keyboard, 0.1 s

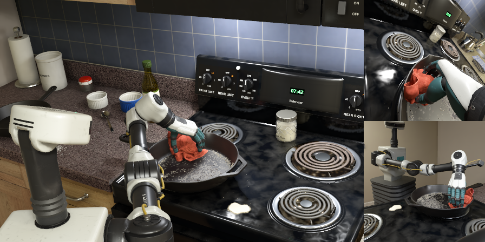R -57 844 1440, 1 100 8, 98 -3 20, 61, tips 15 7 125, 21 83 126, 4 81 125, -12 83 122, -28 82 109. Camera 1801, -4 46 89, 100 9 0

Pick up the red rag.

> x7 thumb 0 1 0 index 0 -1 0 middle 0 -1 0 ring 0 -1 0 little 0 -1 0
